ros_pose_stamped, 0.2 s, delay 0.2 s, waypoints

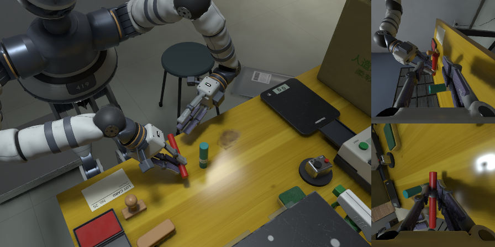R 484 115 827, 27 54 -80, -25 -76 -60, 16. L 391 196 848, 33 -92 -23, -13 20 -97, 42. Camera 892 -90 1516, -56 33 -76, 52 85 -3
right_pose: {position: {x: 0.4843, y: 0.1151, z: 0.8274}, orientation: {x: -0.933, y: 0.165, z: -0.088, w: 0.307}}
right_gripper: {position: 0.0164}
left_pose: {position: {x: 0.3908, y: 0.1963, z: 0.8481}, orientation: {x: -0.156, y: 0.769, z: -0.613, w: 0.089}}
left_gripper: {position: 0.0425}

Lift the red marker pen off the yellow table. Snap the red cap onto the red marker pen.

right_pose: {position: {x: 0.4764, y: 0.1087, z: 0.8171}, orientation: {x: -0.969, y: 0.151, z: -0.107, w: 0.164}}
right_gripper: {position: 0.0014}
left_pose: {position: {x: 0.3789, y: 0.2296, z: 0.8612}, orientation: {x: -0.156, y: 0.767, z: -0.616, w: 0.090}}
